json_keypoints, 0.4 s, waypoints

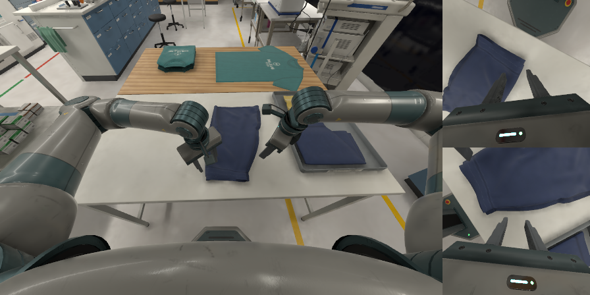R 458 -178 930, 17 13 -98, 83 -55 7, 48. L 407 53 911, 10 -7 -99, -57 81 -12, 57. Base. Head 0 54. Camera 128 -1 1414, 58 0 -82, 0 -100 0
{"right": {"points": [437.1, -194.3, 1047.0, 429.5, -159.6, 927.4, 486.0, -197.1, 932.3]}, "left": {"points": [394.4, 61.2, 1030.2, 384.8, 83.8, 906.6, 428.7, 21.5, 915.7]}, "base": [0.0, 0.0, 0.000], "head": [0.000, 0.951]}

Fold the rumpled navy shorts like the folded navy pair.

{"right": {"points": [392.3, -134.0, 1015.1, 374.8, -112.6, 893.5, 438.2, -136.6, 899.2]}, "left": {"points": [390.2, 58.2, 1008.7, 367.6, 65.3, 884.9, 435.5, 30.8, 894.3]}, "base": [0.0, -0.1, 0.000]}
